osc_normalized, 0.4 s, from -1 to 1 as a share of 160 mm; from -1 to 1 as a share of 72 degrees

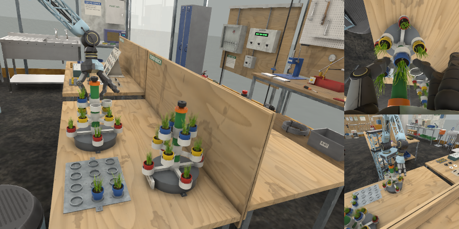R 560 -280 1020, -10 -25 -96, 93 -36 0, 59, tips 0 -42 176, 30 121 160, 0 40 178, -30 121 160. Camera -15 -1368 1408, 69 62 -37, 69 -72 10

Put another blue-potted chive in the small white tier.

[-0.002, -0.007, 0.421, 0.000, -0.001, -0.003, 0.21, 0.000, 0.000, 0.000, 0.000, 0.008, -0.007, 0.000, 0.000, 0.000, 0.000, 0.006, -0.008]
